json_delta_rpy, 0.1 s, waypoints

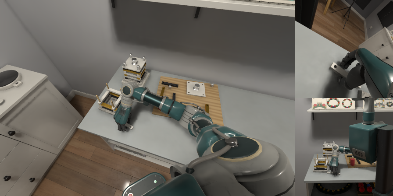R 432 -58 16, -1 0 -100, -60 80 0, 28, tips 14 25 124, 23 68 125, 6 69 125, -9 41 66, -22 39 59. Base. Head -26 54. Camera 119 -36 672, 53 -26 -81, -44 -90 0

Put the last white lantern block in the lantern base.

{"arm": {"position": {"x": -0.3, "y": -0.2, "z": 0.1}, "rotation": {"roll": -0.1, "pitch": 0.0, "yaw": -0.3}, "grip": 0.13, "thumb": {"thumb_x": 1.0, "thumb_y": 9.0, "thumb_z": 0.0}, "index": {"index_x": -2.0, "index_y": -7.0, "index_z": 0.0}, "middle": {"middle_x": -2.0, "middle_y": -9.0, "middle_z": 0.0}, "ring": {"ring_x": 0.0, "ring_y": 0.0, "ring_z": 0.1}, "little": {"little_x": 0.1, "little_y": 0.0, "little_z": 0.0}}, "base": {"forward": 0.3, "left": 0.1, "turn_left": 0.1}, "head": {"pan": 0.2, "tilt": 0.0}}
